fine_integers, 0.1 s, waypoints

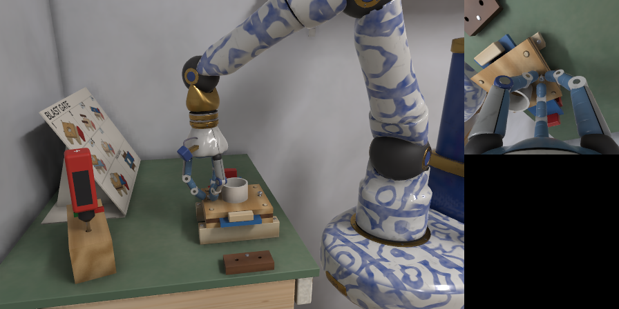R 408 -178 929, -2 3 -100, 26 -97 -4, 15, tips 0 -15 146, 13 8 146, -14 8 146. Base. Camera 639 493 1248, -37 -87 -31, -92 40 -1
40806,-17761,92914,-30797,-4005,248,1455,0,-1492,14629,1269,773,14647,-1411,765,14628,0,0,0

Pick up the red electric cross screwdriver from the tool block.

40809,-17760,92912,-30933,-4032,204,1715,0,-1687,14606,1460,905,14621,-1492,822,14605,34,24,6
